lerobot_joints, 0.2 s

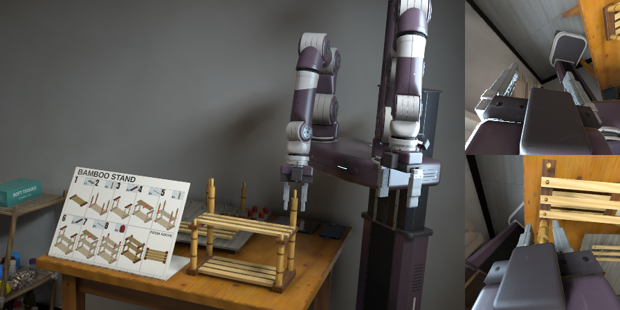R joints -42 -1 63 101 30 6 -45, 285 29 223, 11 17 -98, 84 -54 0, 40. L joints 51 3 9 146 0 21 -51, 193 355 332, 1 1 -100, 1 -100 -1, 94. Torso joints 845. Base. Camera 1201 1410 695, -44 -87 -19, -89 44 5
{"right_j1.pos": -41.9, "right_j2.pos": -1.0, "right_j3.pos": 63.2, "right_j4.pos": 100.6, "right_j5.pos": 30.0, "right_j6.pos": 6.3, "right_j7.pos": -45.0, "right_grip.pos": 42, "left_j1.pos": 51.2, "left_j2.pos": 3.1, "left_j3.pos": 9.5, "left_j4.pos": 145.7, "left_j5.pos": 0.1, "left_j6.pos": 21.1, "left_j7.pos": -50.9, "left_grip.pos": 100, "t1.pos": 845.5, "forward.pos": 0.0, "left.pos": 0.0, "turn_left.pos": 0.0}

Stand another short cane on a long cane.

{"right_j1.pos": -41.5, "right_j2.pos": -1.8, "right_j3.pos": 53.0, "right_j4.pos": 110.3, "right_j5.pos": 24.8, "right_j6.pos": 7.7, "right_j7.pos": -40.2, "right_grip.pos": 42, "left_j1.pos": 51.2, "left_j2.pos": 3.1, "left_j3.pos": 9.5, "left_j4.pos": 145.7, "left_j5.pos": 0.2, "left_j6.pos": 21.1, "left_j7.pos": -50.9, "left_grip.pos": 100, "t1.pos": 845.6, "forward.pos": -0.1, "left.pos": 0.0, "turn_left.pos": 0.0}
